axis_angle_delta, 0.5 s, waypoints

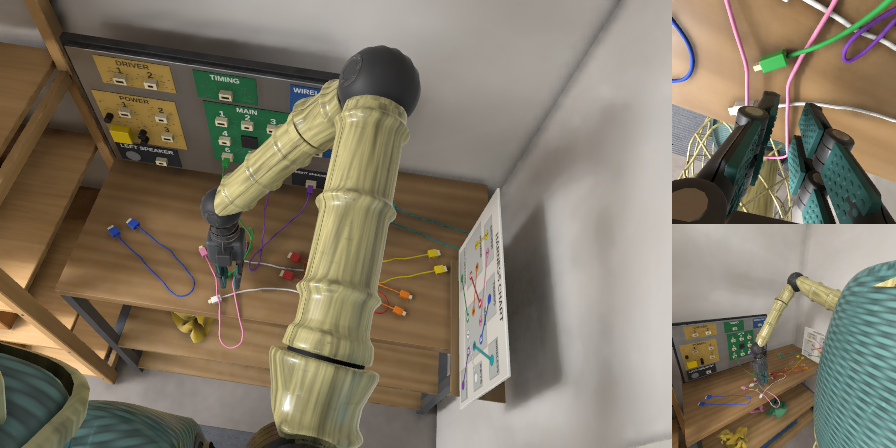R 576 -158 833, -23 4 -97, -21 -98 1, 20. Camera 33 -214 1954, 49 -17 -85, -21 -98 8

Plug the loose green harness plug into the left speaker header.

position: -0.9 0.4 -4.5; rotation: 0.32 0.89 0.32 3.5; gripper: 1.8
